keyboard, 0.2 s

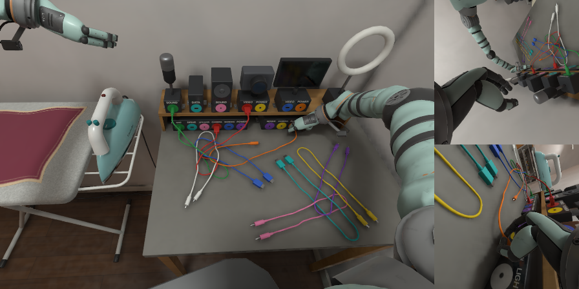R 316 591 531, -4 94 34, -99 0 -12, 0, tips 17 30 90, 16 44 91, 5 38 53. L -237 224 466, 45 53 72, -85 0 53, 20, tips 13 -23 105, 18 -55 105, 4 -56 105. Base. Head -19 46. Camera 606, 3 79 62, 100 -3 0

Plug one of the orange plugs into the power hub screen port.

R> s4 L> w1
